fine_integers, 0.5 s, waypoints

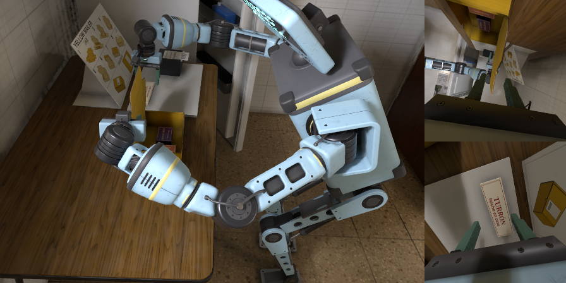R 672 -281 830, -1 0 -100, 100 -7 -1, 69. L 646 166 974, 4 -94 -35, 100 4 0, 40. Base. Camera 447 940 1577, -4 -76 -65, -100 -2 8
67199,-28062,83010,-22952,-21370,27,6860,64583,16600,97438,14286,14921,-9912,3988,0,0,0

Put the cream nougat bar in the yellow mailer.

68143,-28294,82886,-22579,-21904,23,6860,64570,16607,97506,14284,14913,-9918,3988,-9,17,-1
